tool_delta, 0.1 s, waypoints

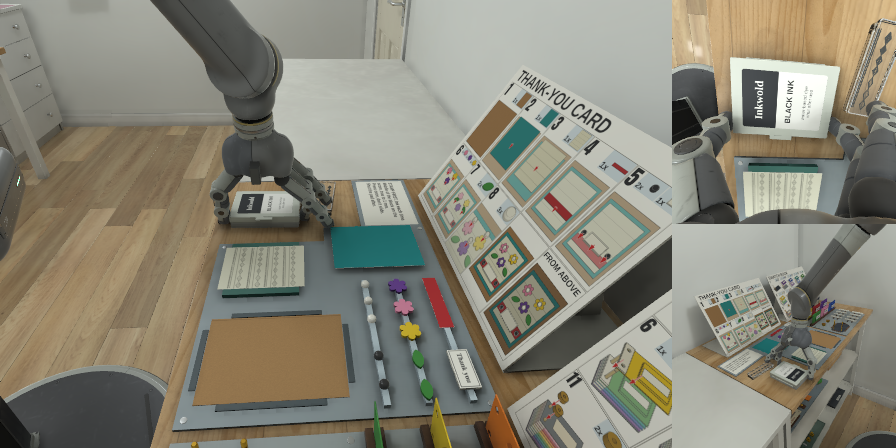R -119 416 627, 0 98 18, 100 -2 7, 123, tips 0 -78 176, 30 111 168, 0 68 178, -30 110 167. Base. Camera 436, 1 57 82, 100 -2 0

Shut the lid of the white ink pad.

R500500499500500500486t500503501i500500500m500496501r500501500 B501500500
